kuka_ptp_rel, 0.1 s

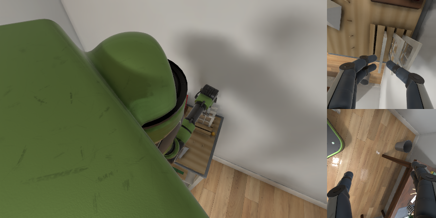R joints 21 -21 111 0 -105 0, 340 -317 110, 40 -15 -90, 85 -31 43, 126, tips 0 -75 146, 12 74 147, -12 74 147. L joints 31 11 91 -3 -65 -162, 530 472 192, 6 -13 -99, 70 71 -5, 21, tips 0 19 146, 12 -18 146, -12 -18 147. Torso joints 842. Base. Head 68 55. Camera 61 68 998, 22 54 -82, 93 -38 0

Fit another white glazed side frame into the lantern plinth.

L: GRIP(21.3)
